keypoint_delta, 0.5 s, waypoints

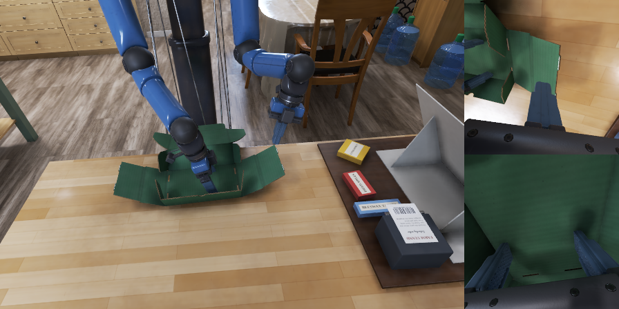R -97 687 629, 26 97 3, -13 0 99, 90. L 113 563 681, -26 95 -19, 97 25 -6, 0. Base. Camera 705, -3 67 74, 100 4 0

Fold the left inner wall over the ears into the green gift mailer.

R495512503497500495497500504 L443479476562501460502514560
